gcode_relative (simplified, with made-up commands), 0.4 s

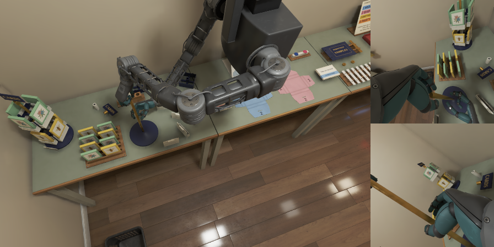R 582 -38 195, 50 87 3, 87 -50 0, 32, tips 15 23 124, 24 71 125, 6 70 125, -10 40 66. L 586 -28 397, -24 -15 -96, -84 -47 28, 23, tips 15 -28 124, 24 -66 126, 6 -66 125, -10 -40 66. Base. Camera 511 664 1311, -14 -45 -88, -95 32 -1

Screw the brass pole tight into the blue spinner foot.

T2 G91 G1 X0.1 Y-0.2 Z0.1 A0.0 B0.0 C0.2 S17.1
T2 M100 (thumb) -0.1 -4.1 0.0
T2 M100 (index) 0.0 5.9 0.0
T2 M100 (middle) 0.0 5.4 -0.2
